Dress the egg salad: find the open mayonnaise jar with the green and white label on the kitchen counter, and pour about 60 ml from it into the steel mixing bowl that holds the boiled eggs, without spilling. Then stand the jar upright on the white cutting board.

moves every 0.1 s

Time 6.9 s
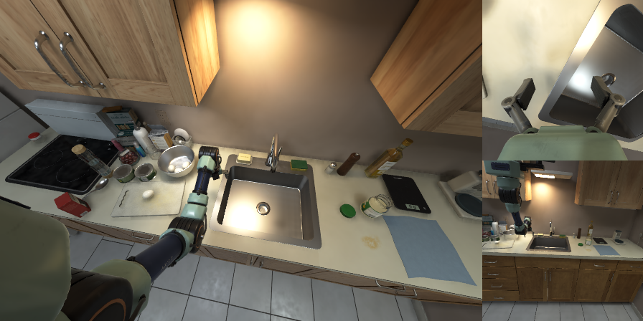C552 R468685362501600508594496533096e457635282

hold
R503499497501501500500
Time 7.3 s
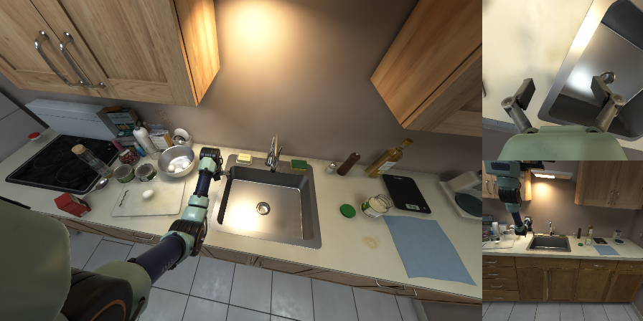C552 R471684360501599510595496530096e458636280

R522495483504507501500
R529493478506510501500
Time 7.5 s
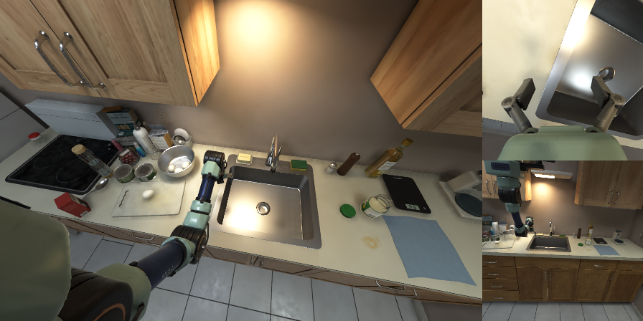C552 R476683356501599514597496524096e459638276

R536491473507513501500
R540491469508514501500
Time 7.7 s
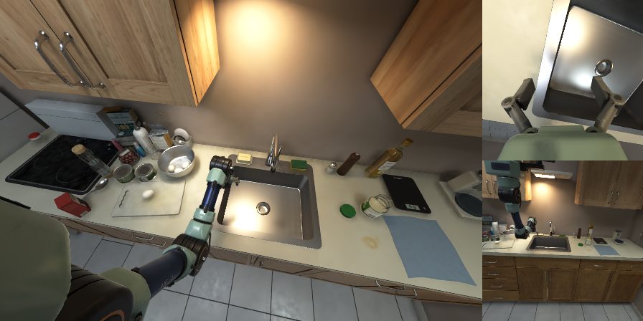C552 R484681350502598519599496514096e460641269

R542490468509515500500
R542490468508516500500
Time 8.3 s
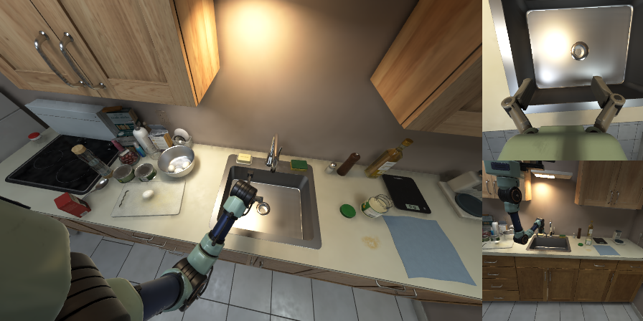C552 R511674329512592536597496478096e460645252

R541490469507516497500
R541490470507516497500
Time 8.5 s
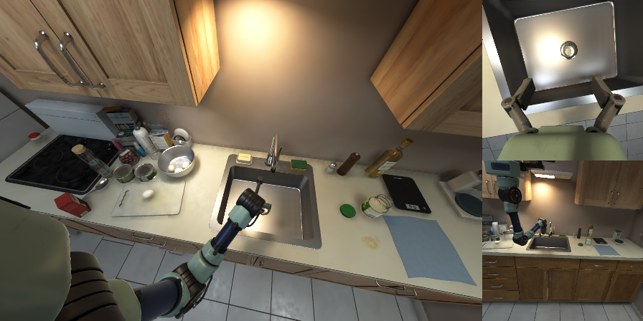C552 R520672322518590539594496466096e460646249

R542490469508517497500
R541490469508517496500
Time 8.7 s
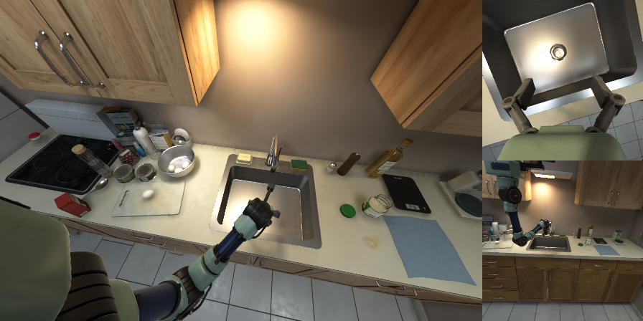C552 R529669315524587542589497455096e459646246

R542489468507517495500
R542489468507516495500
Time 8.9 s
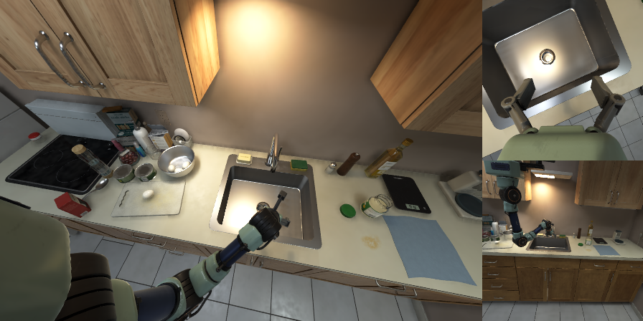C552 R538667308533584544583497444096e459646245

R542490469507516495500
R543490469506516495500
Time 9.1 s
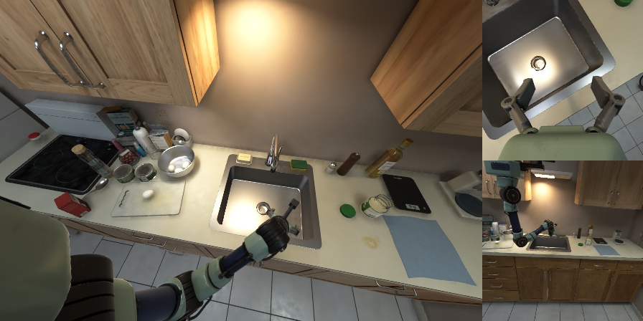C552 R547665302540580544576498435096e459646244

R543489467506516494500
R543489467507515494500
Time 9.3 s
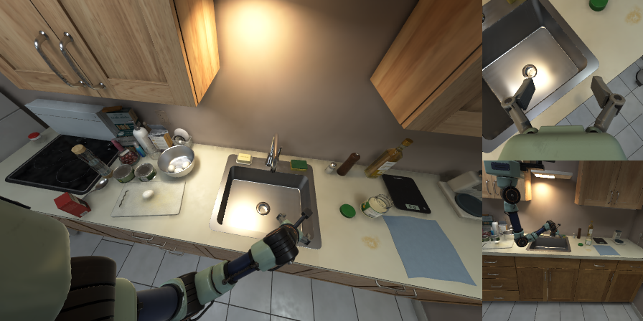C552 R556662294548576543568499426096e461646244

R543489468506514494500
R539490472505513494500
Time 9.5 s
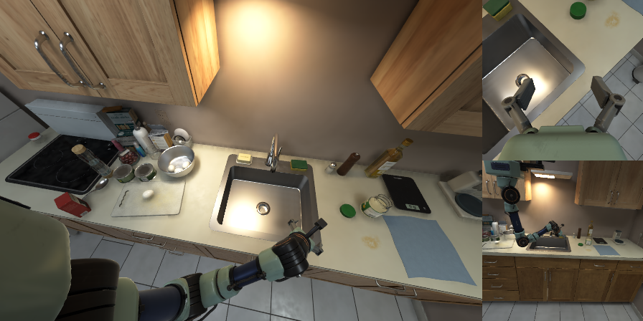C552 R565660288555573541560500420096e464645244

R532491476504511494500
R524494481503508495500
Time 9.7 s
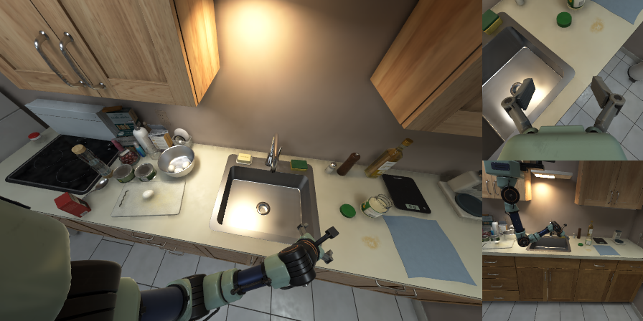C552 R571658283561569539554500416096e466645243

R518496486502506497500
R512497491501504498500
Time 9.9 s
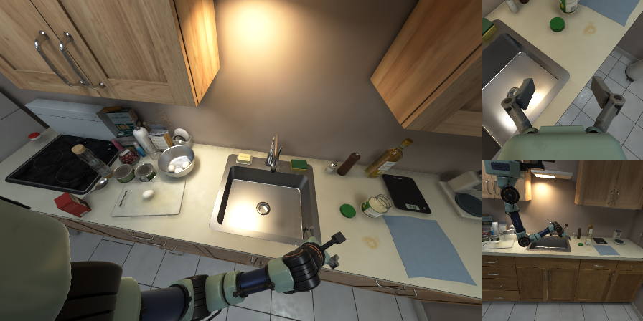C552 R575657280563567538551500414096e467645243

hold
hold
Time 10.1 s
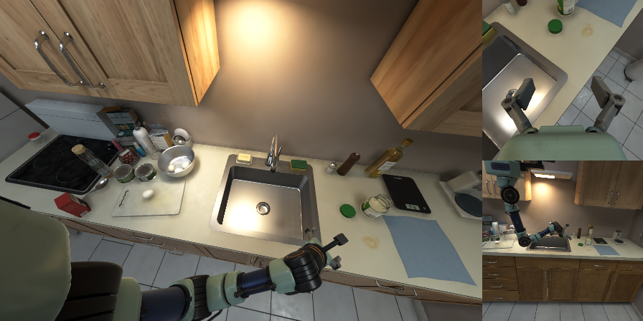C552 R575657279564567537550500414096e468645243

R500500501
hold
B501500500
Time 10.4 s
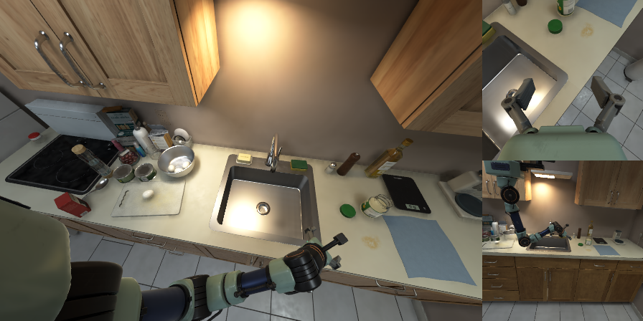C552 R575657280564567537550500414096e468645243

B507503500
B518507500
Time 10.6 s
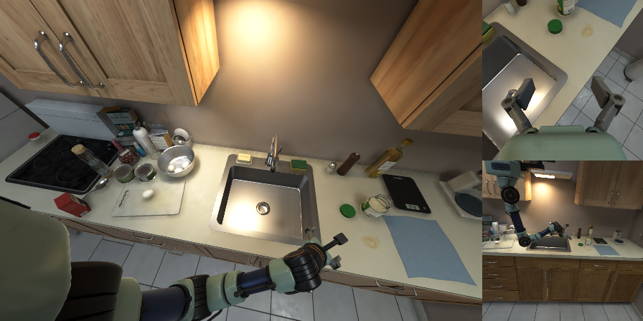C552 R576657280564567537550500414096e468645243

B531511500
B543515500
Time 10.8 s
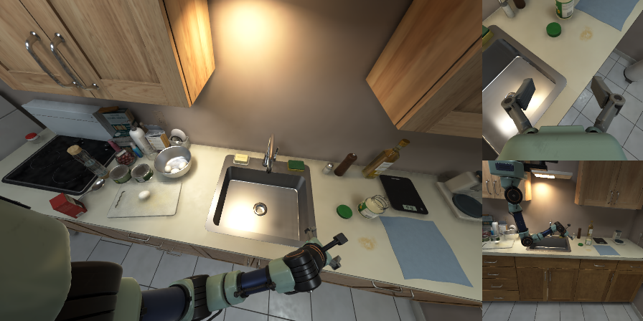C552 R577659279564567537550500414096e470646243

B550519500
B555521501
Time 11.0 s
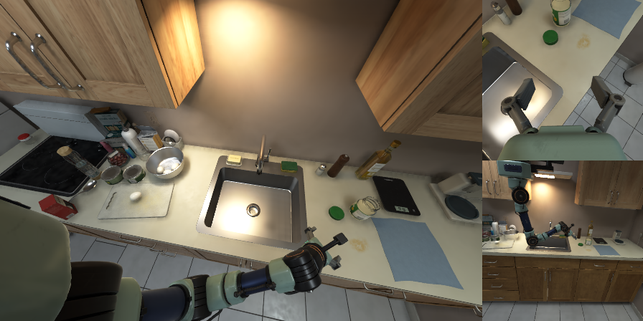C552 R577658278565567536549500413096e469646244

B558522501
B557521500
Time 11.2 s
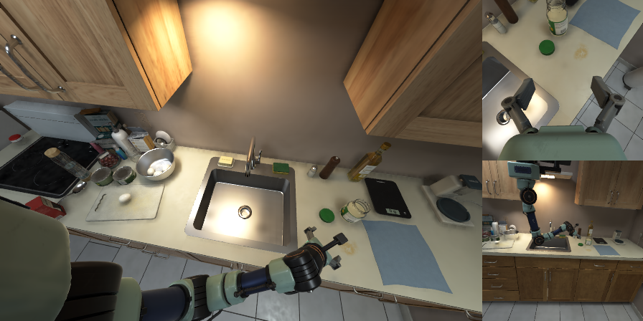C552 R579659281564567537550500414096e471646244

B556520500
B550518500
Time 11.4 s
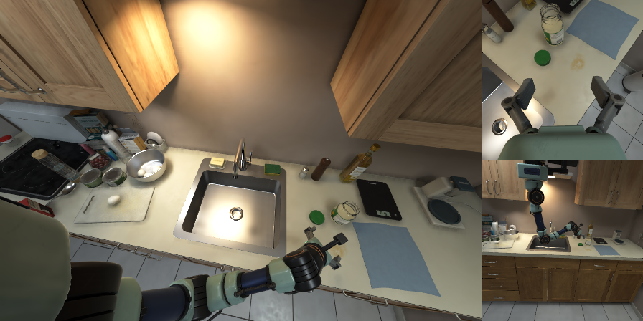C552 R578657281564567537550500413096e470645245

B542515500
B531512500
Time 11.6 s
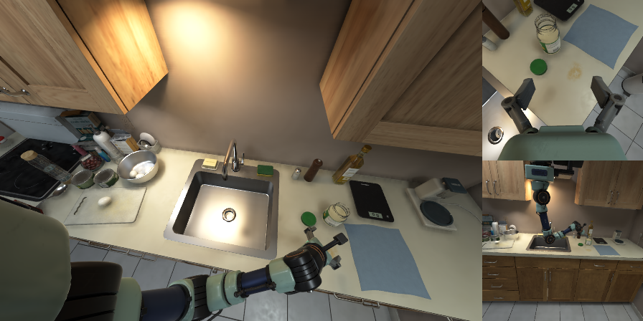C552 R573661282564567537550500413096e465649246

B518506500
hold
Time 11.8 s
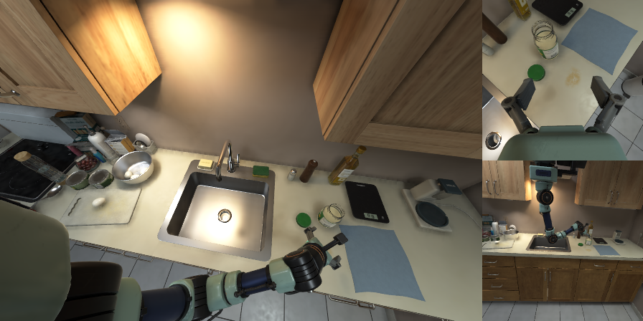C552 R573659280564567537550500414096e466647243

hold
hold
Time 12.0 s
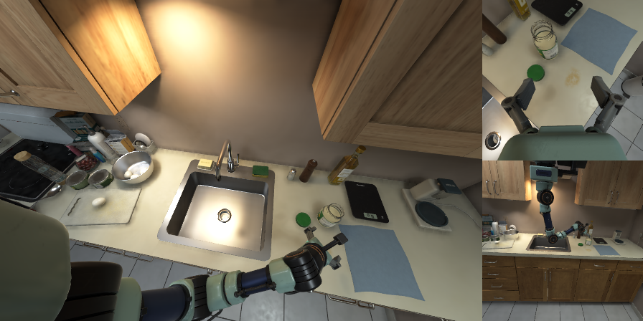C552 R572659279564567537550500414096e465646243

hold
hold
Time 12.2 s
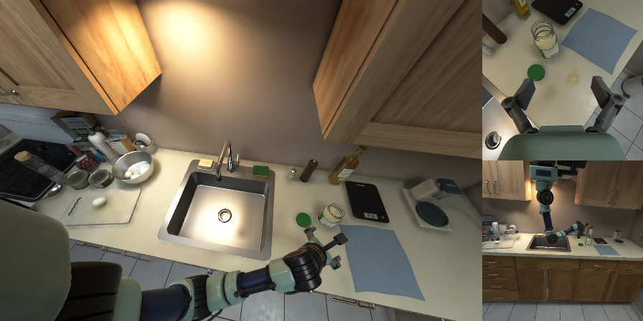C552 R573659279564567537550500414096e465646243

R503502504
R506505510500499500500
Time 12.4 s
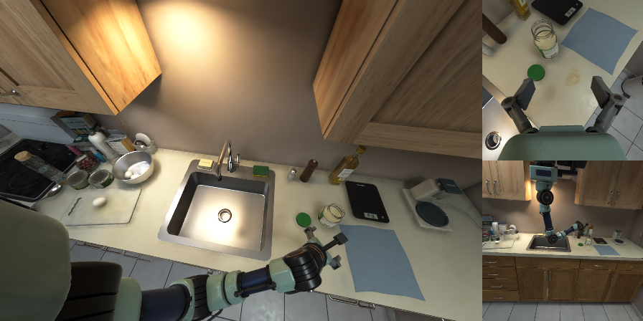C552 R573659280564567537550500414096e465646243

R511508518500497500500
R516513525500497500500
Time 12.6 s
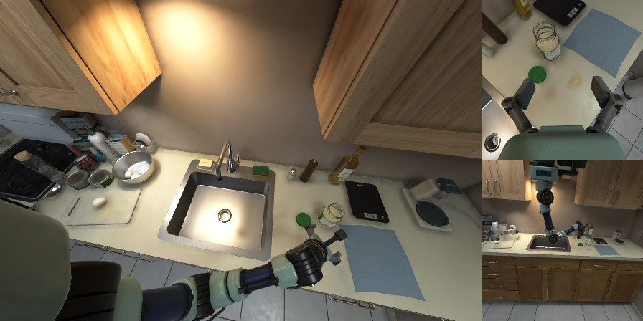C552 R575661284563567539552500415096e468646244

R522516534500496500500
R524518537500496500500
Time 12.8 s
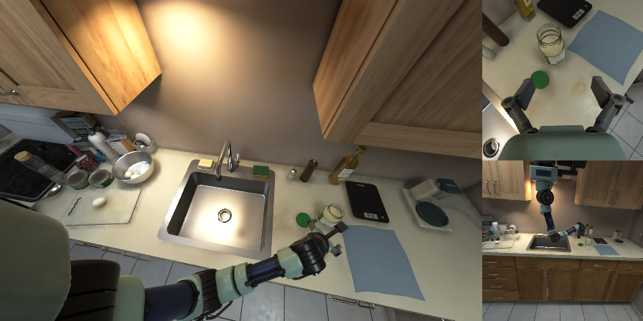C552 R580665291562567540554500416096e473644246

R522517535500496500500
R518514529500497500500
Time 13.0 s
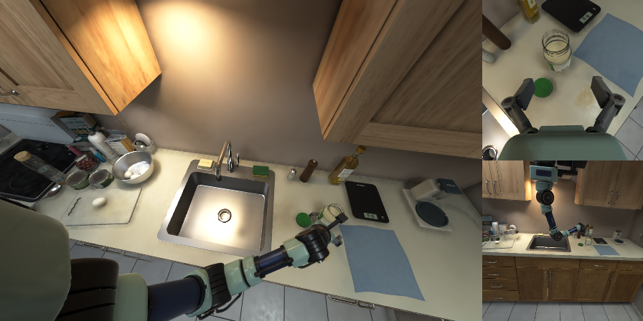C552 R585669299561567542557500418096e478642250

R513510521
R508506513501499499500
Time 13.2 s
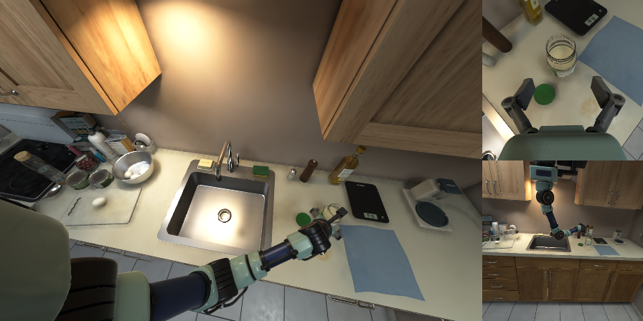C552 R588671303560567543558500418096e482641252

R503503506
hold
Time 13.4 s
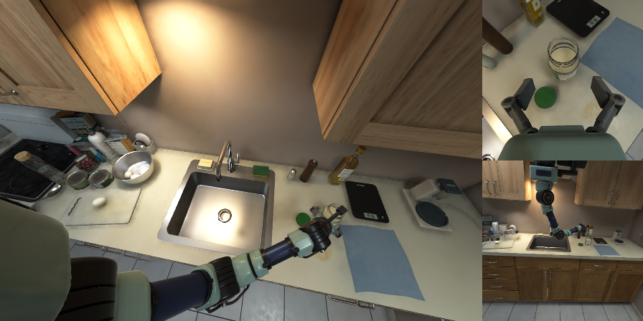C552 R589672305560567544558500419096e483640252

hold
hold
R503503502
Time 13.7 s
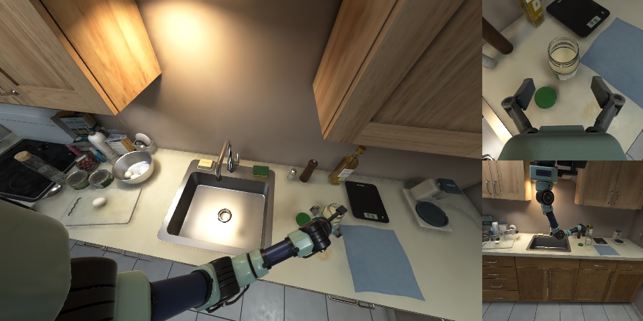C552 R589672305560567544558500419096e483640252

R507507505
R514512509499500500500
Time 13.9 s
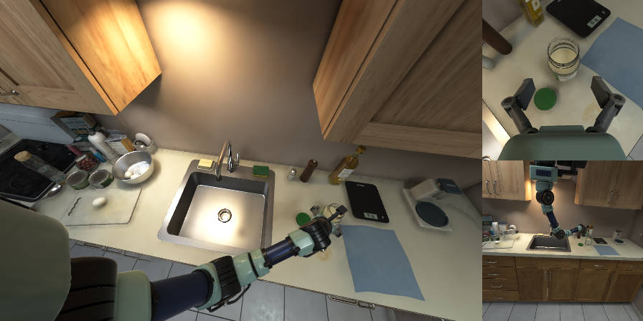C552 R590673306560567544558500419096e484640253

R519517513
R523522516
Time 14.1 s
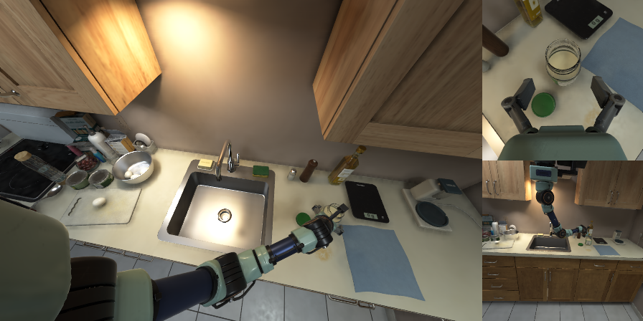C552 R593676308560567543558500419096e488637255

R524525517
R521522515
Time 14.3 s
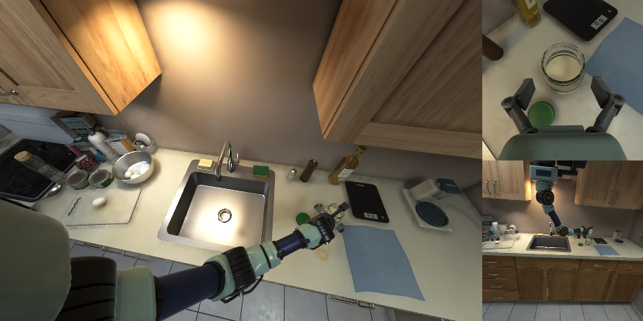C552 R600683313560567543558499419096e495633259

R517519513
R512515509
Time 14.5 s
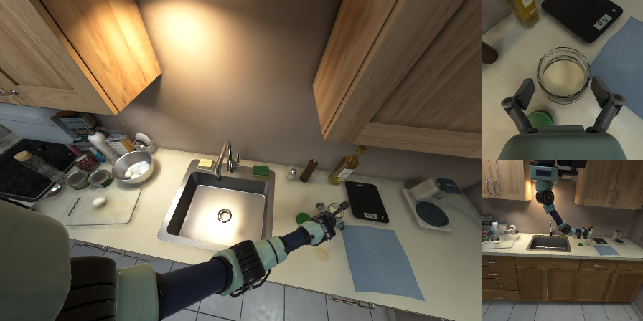C552 R604687316560567543559499419096e501628262

R508509505
R504505502
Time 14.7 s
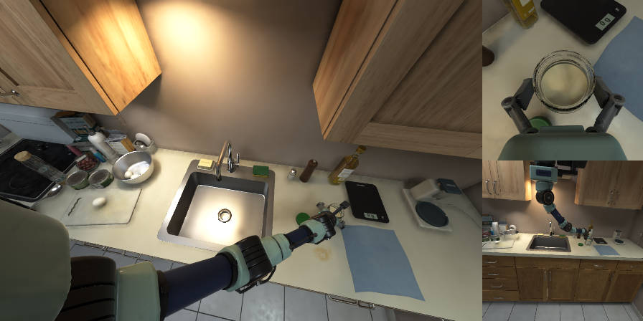C552 R606689317560567543559499419096e504624263

hold
R499500500500500501500
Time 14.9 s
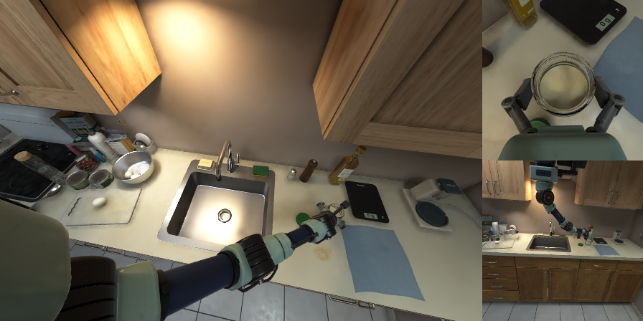C552 R606689317561567543558499419096e505624264

R499500500500500501462
hold
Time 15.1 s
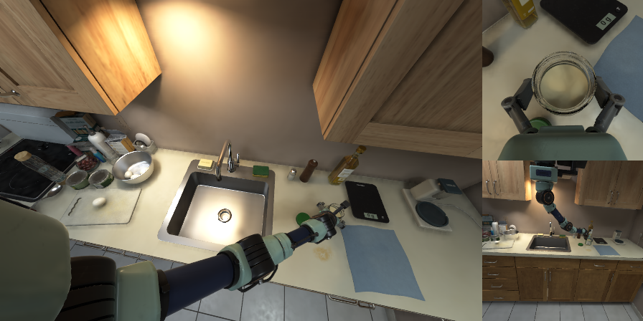C552 R606689317560567543559500419096e505624264

hold
hold
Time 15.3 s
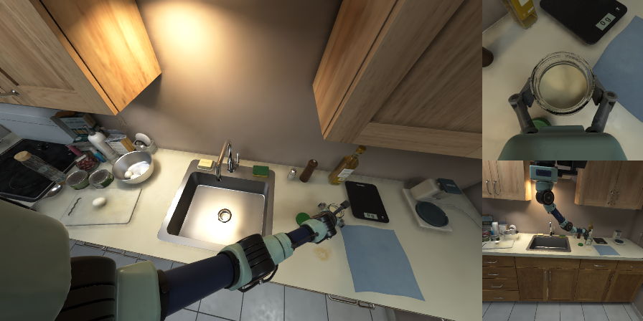C552 R606689317560567543558500419083e505624264

hold
hold
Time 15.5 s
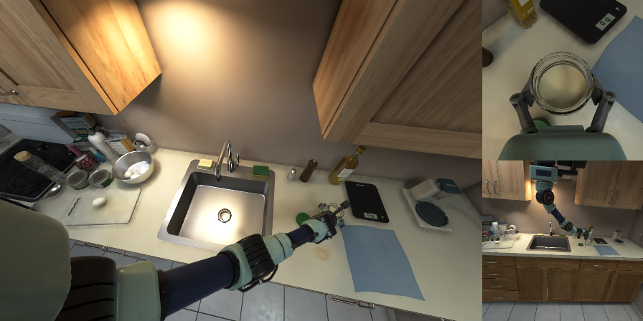C552 R606689317560567543558500419083e505624264

hold
hold
R499497500
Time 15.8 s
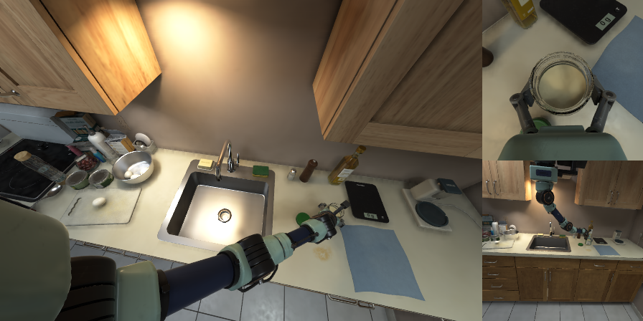C552 R606689317560567543558500419083e505624264

R499492500
R500481501500499500500
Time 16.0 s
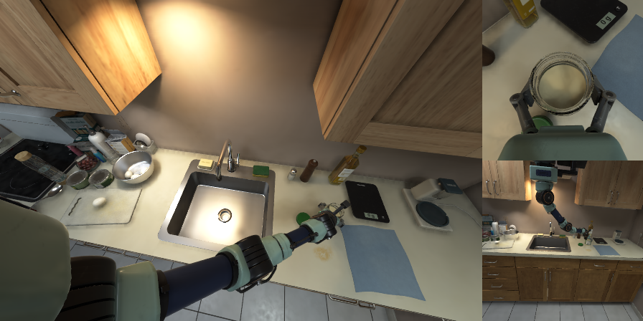C552 R608686319559568544560500420083e508623264

R499471501
R489464498501498499500
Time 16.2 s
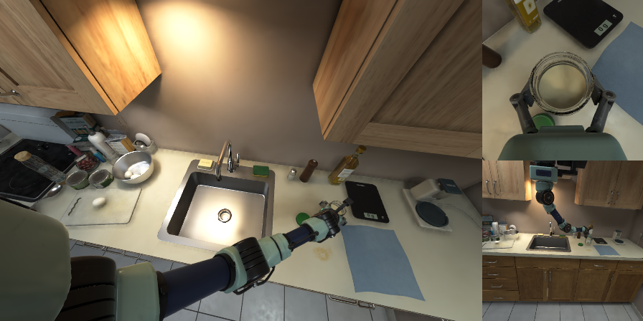C552 R604681317559568544559500420083e502627262

R479462496501496499500
R469468495500495499500
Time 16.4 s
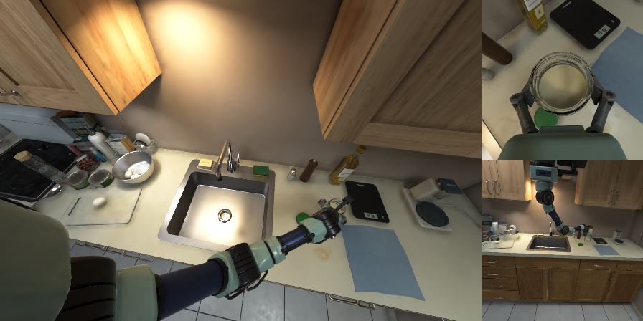C552 R598673316558568546562500422083e496632260

R461475495500493499500
R455484495501492499500
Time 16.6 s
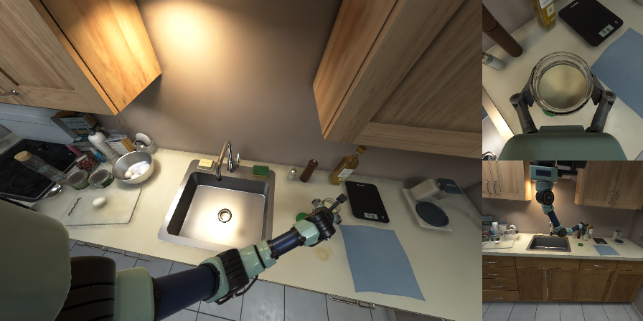C552 R589669314556568548566499425083e489637257

R453488494501491500500
R450489493500490500500
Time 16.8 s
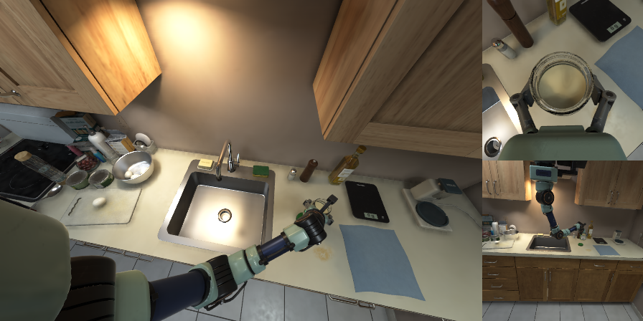C552 R578667313552568552571500429083e481641253

R452489493500490499500
R451489494501490500500
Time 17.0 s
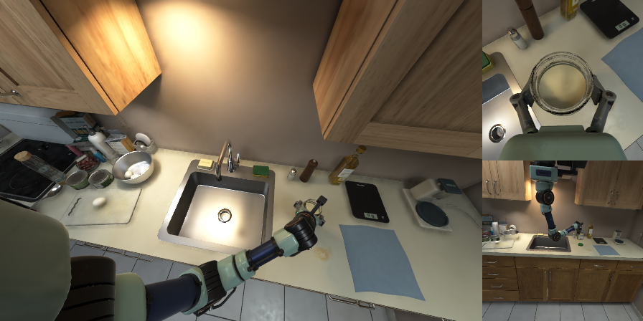C552 R567665311548568556576499435083e473644250

R450490494501490500500
R454490494500490500500
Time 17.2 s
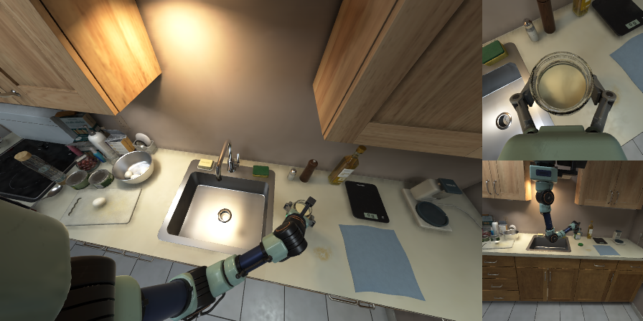C552 R557663310544567559580500440083e466646247

R456490494500490500500
R463491495501491500500
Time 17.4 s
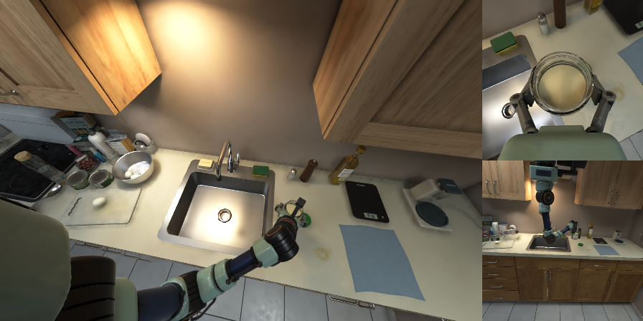C552 R547661308540568562584500446083e459647244

R470493496501493500500
R480494497500495500500
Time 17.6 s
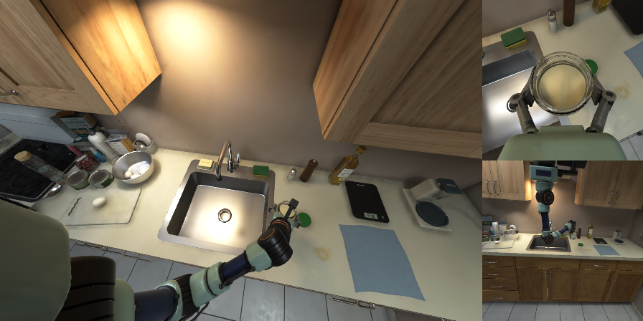C552 R542660307537567564586500450083e455648242

R488496498500497500500
R495497500
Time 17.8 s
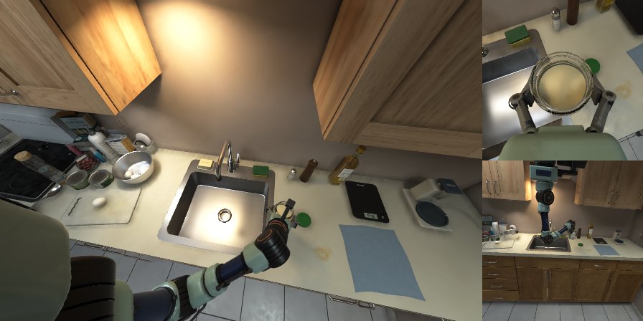C552 R539660307536568564587500451083e453648241

hold
hold
hold
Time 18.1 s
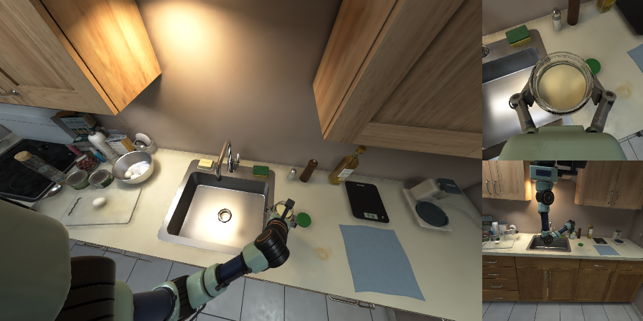C552 R539660307536567564587500451083e453648241

B499500500
B496500500
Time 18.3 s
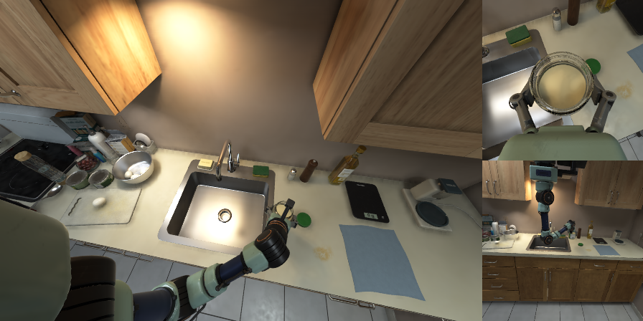C552 R539660307536567565587500451083e453648241

B491500500
B484500500
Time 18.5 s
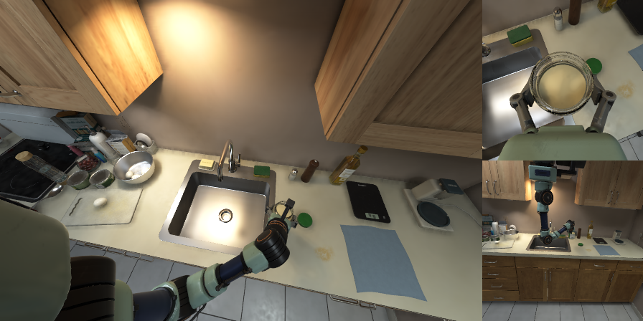C552 R546657312536567565587500451083e460645246

B477500500
B471500500
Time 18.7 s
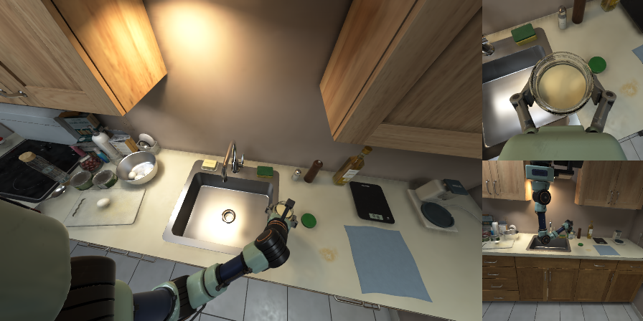C552 R539661310536567564587500451083e454649244

B465500500
B459500500
